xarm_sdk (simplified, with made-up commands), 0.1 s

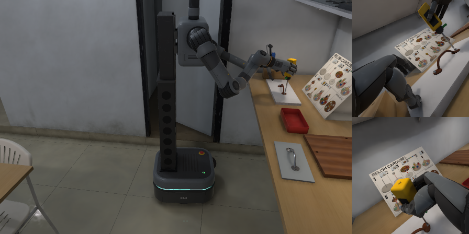R 655 -23 190, 70 52 -49, 60 -80 2, 36, tips 20 19 124, 26 71 124, 6 71 124, -15 71 121. L 676 204 60, 51 -39 -77, -62 45 -64, 72, tips 17 0 121, 27 -89 125, 6 -89 125, -13 -40 67. Base. Camera -16 -1587 702, -2 88 -48, 100 2 -1
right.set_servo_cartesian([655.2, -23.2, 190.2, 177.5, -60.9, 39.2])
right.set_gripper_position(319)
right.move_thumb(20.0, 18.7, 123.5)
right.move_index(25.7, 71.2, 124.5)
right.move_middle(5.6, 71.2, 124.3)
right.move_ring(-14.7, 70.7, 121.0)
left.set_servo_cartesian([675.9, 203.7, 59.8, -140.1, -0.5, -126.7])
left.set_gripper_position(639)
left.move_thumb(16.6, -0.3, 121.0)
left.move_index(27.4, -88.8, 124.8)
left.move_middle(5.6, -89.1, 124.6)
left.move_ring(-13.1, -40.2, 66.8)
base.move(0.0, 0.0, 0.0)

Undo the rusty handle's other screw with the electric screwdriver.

right.set_servo_cartesian([653.6, -26.5, 212.8, 177.4, -61.0, 39.4])
right.set_gripper_position(188)
right.move_thumb(21.3, 48.6, 114.7)
right.move_index(24.7, 53.9, 120.3)
right.move_middle(5.6, 62.8, 121.9)
right.move_ring(-14.8, 66.6, 120.2)
left.set_servo_cartesian([676.0, 204.9, 64.3, -140.1, -0.4, -126.6])
left.set_gripper_position(507)
left.move_thumb(16.7, -9.8, 123.1)
left.move_index(26.4, -79.2, 124.8)
left.move_middle(5.6, -78.9, 124.6)
left.move_ring(-13.1, -40.2, 66.9)
